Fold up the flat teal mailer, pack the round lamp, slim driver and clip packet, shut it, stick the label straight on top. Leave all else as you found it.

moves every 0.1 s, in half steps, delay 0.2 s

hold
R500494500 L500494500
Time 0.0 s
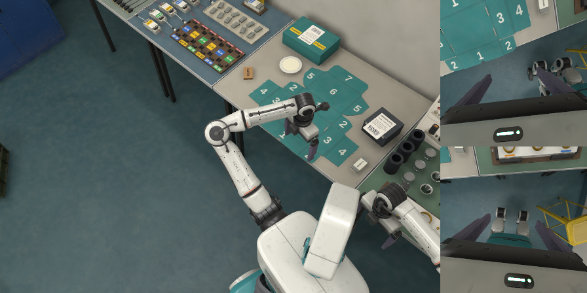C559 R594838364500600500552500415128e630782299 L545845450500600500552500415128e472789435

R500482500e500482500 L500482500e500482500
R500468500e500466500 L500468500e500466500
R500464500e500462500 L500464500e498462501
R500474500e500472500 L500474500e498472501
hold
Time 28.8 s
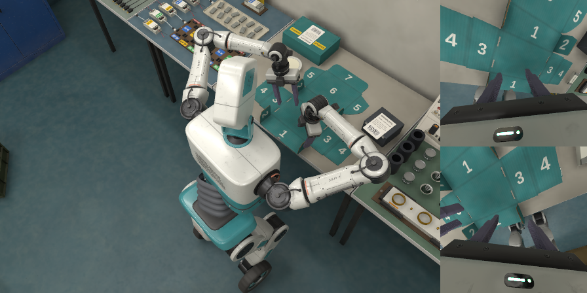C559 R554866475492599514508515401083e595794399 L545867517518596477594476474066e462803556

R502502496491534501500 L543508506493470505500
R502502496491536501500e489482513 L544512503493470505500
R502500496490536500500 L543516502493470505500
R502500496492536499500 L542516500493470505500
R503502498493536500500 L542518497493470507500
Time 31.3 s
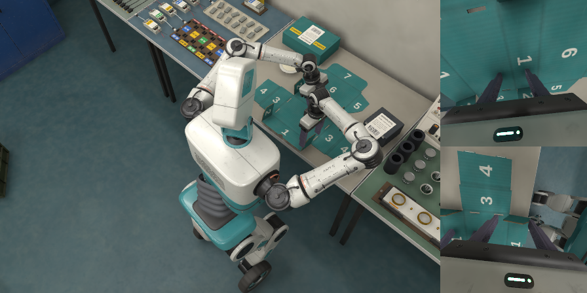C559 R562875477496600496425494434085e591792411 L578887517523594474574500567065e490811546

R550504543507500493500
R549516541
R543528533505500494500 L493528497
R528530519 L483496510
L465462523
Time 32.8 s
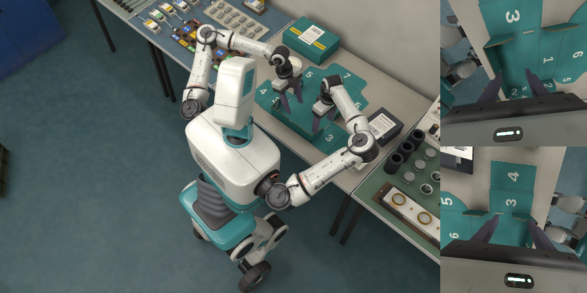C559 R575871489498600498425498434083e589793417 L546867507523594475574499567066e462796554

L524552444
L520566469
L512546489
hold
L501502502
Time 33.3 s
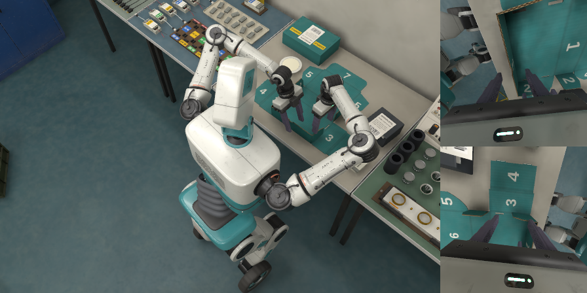C559 R575871489498600498425498434083e589793417 L548876492522594475575500567066e473796551

hold
hold
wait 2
L504502502
hold
hold
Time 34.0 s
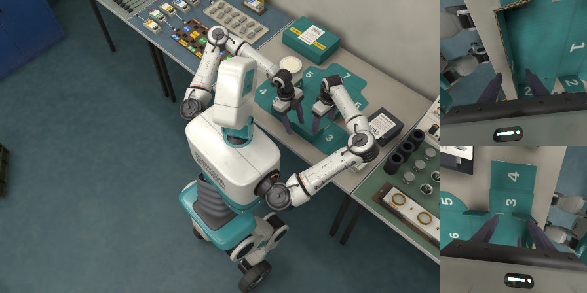C559 R575871489498600498425498434083e589793417 L549878492523594475575500567066e473797551

hold
L501502502500500500460
L501502502500500500460
L500502500500500500460
hold
L501502502500500500460
L501502502500500500462
hold
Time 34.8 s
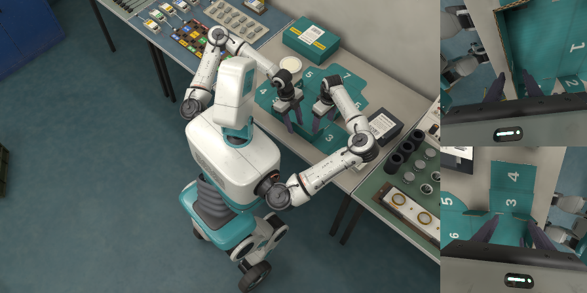C559 R575871489498600498425498434083e589793417 L549879492523594475575500567028e473797551

L503500500
hold
hold
hold
L502502499
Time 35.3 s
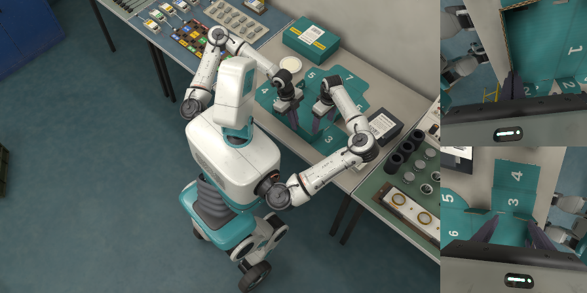C559 R575871489498600498425498434083e589793417 L549879493523594475575500567002e473797551

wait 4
R509508506504500495500
R526482519
R547470538505500494500
R558478554507500495500
R567494563505500497500 L498502501
R571504562504500495500
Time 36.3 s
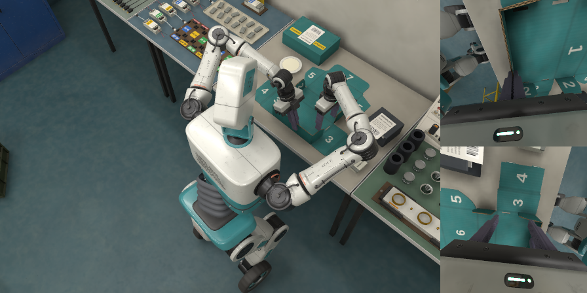C559 R582867494500600500425500434083e587794421 L549879492523594475575499567002e473797551

R558518550
R532540528504500495500
R515556511
R506558501
R494544492e509506489
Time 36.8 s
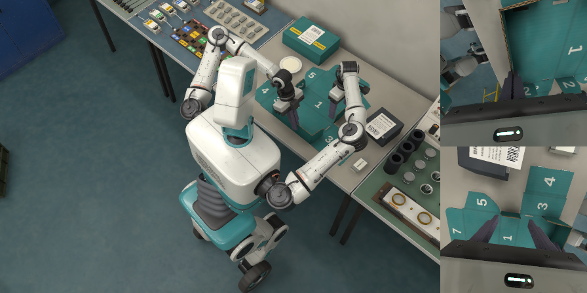C559 R596873506503600502425504434083e585802431 L549879493523594475575499566002e473797551

R479522481502500499500
R471500476
R470490475
R471480476496500505500
R465476471495500506500
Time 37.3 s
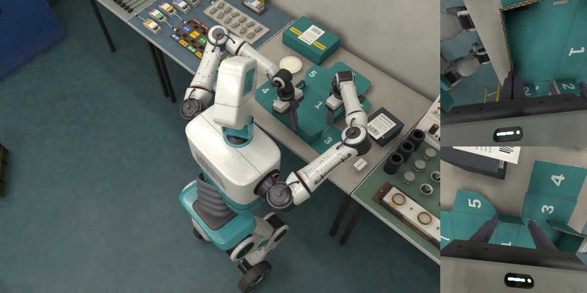C559 R594879504505600504425507434085e587801427 L548879492522594474576501565002e473797551

R458478466
R452484460493500507500
R449496455491500509500
R448508454491500509500
R452520456491500509500
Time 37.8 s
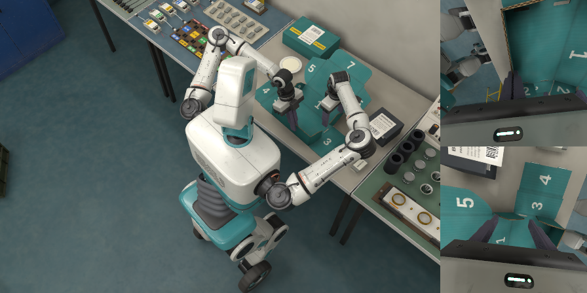C559 R585871497505600504425506434085e589794419 L548879492521594473577502564002e474798551

R458530461491500511500
R472534471
R486532483
hold
hold
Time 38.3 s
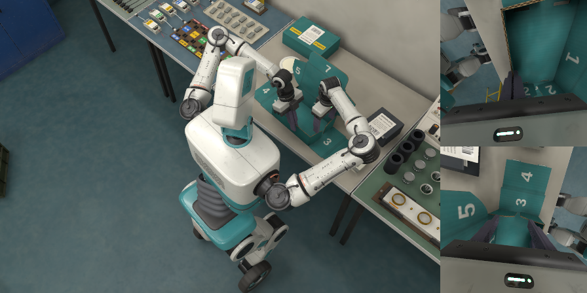C559 R577871490504600504425505434082e590792415 L548879491521594473577501564002e473797551

hold
R490530490493500507500
R491532491493500507479
R490532493
R489532495
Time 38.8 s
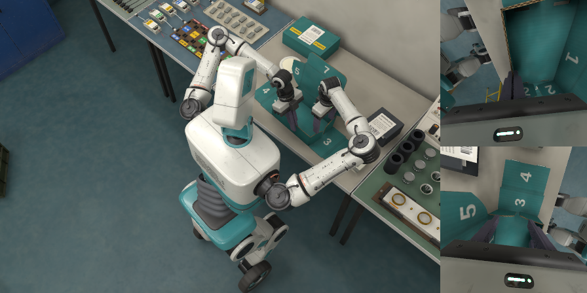C559 R577871490503600503425504434082e589792415 L548879491522594474577501564002e473797551

R490534497
R498530504
hold
R496530505
hold
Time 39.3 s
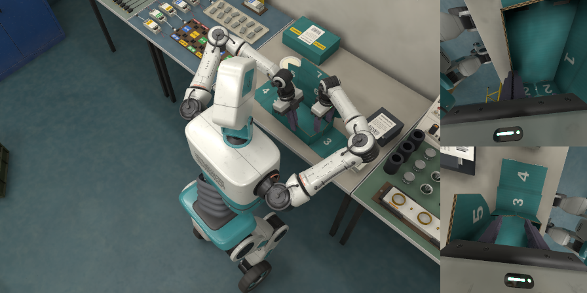C559 R576871489502600500425502434062e589793417 L548879492521594473576502565003e474798551

hold
L509502506503494498527
hold
hold
hold
hold
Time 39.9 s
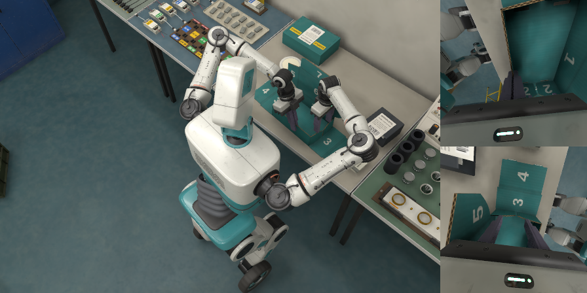C559 R576871489502600500424502434062e589793417 L548879492521594473576502565008e474798551

hold
hold
hold
hold
L502502503
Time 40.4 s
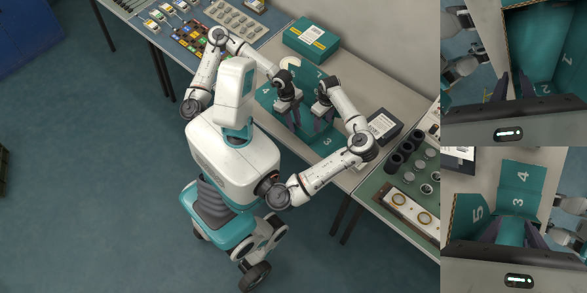C559 R576871489502600500424502434062e589793417 L549879492523594475575500567029e474797551

L503502505
hold
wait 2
L494468512503506500500
L486434522506514501500
L477432533507520500500
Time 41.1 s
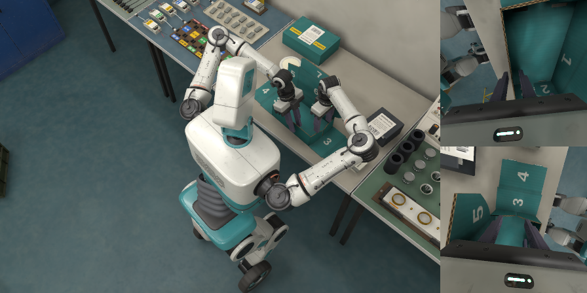C559 R576871489502600500424502435062e589793417 L548876493522594475576499565029e472796551

L472452544508526501500
L468474552508532501500
L467490560508536501500
L465498564508536501500e461510511
L465500564508536501500
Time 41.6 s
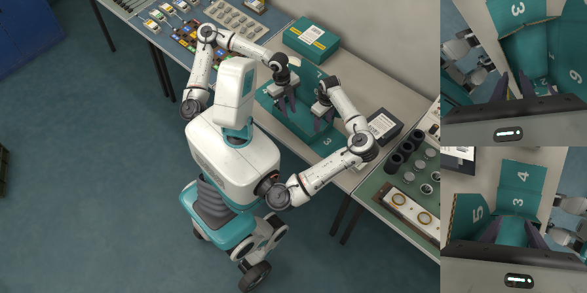C559 R576871489502600500424502435062e589793417 L541864503517596478588495547029e464794553

L466498563508536501500
L466498563508536501500
L465498564510538500500
L465500564510538500500
L466502563508536501500
